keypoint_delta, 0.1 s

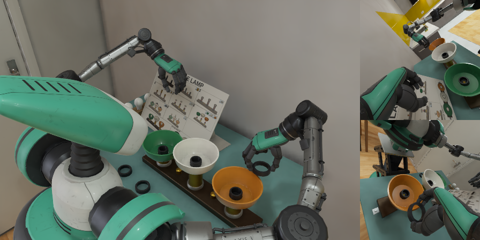R 238 633 659, 1 100 0, -98 1 21, 48, tips 15 13 124, 24 77 125, 6 76 125, -10 43 56, -22 42 51. L -37 550 995, 12 99 -8, -81 15 57, 27, tips 15 -25 125, 21 -68 125, 4 -67 125, -13 -68 122, -27 -71 109. Base. Camera 823, -1 57 82, 100 1 0

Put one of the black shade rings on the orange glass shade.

R456500480485501516512500480t501512499i498494499m500494499r500501500l501499500 L500500500504500498496501503t500500500i500499500m500500500r500499500l500500500 B500500500
